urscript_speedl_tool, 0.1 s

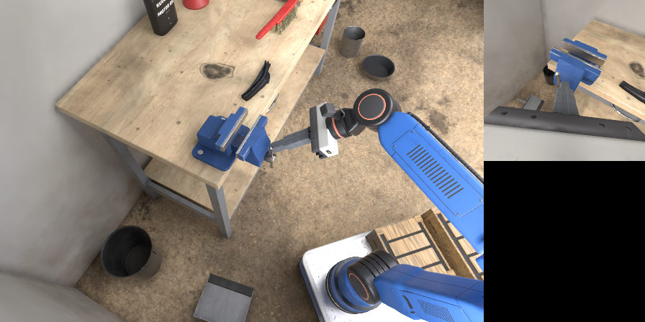R 75 733 437, -78 63 5, 6 0 100, 0. Camera 825, -2 88 47, 100 3 0

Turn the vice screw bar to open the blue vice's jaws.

speedl(in_tool([-0.049, -0.175, 0.129, 0.00, 0.00, 0.00]), a=5)
rq_move(254)
